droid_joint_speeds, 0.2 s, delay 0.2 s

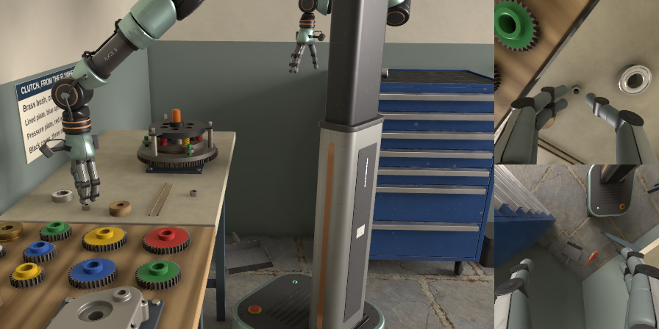R joints -23 51 132 46 -96 -58, 301 -338 228, 0 0 -100, 0 100 0, 126, tips 0 -75 146, 12 74 147, -12 74 147. L joints -28 59 54 83 -49 128, 176 689 41, 0 0 -100, 98 -19 0, 26, tips 0 22 146, 12 -21 146, -12 -21 146. Torso joints 917. Base. Camera -769 1173 455, 64 -70 -32, -74 -67 1

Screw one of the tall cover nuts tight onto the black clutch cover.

[0.01, -0.01, 0.00, 0.00, -0.01, -0.01, 0.00, 0.000, 0.000, 0.000, 0.000, 0.000, 0.000, 0.000, 0.000, 0.000, 0.26, -0.15, -0.24, -0.16, -0.07, -0.15, 0.79, 0.000, 0.000, 0.000, 0.000, 0.000, 0.000, 0.000, 0.000, 0.000, 0.000, 0.000, 0.000, 0.00]
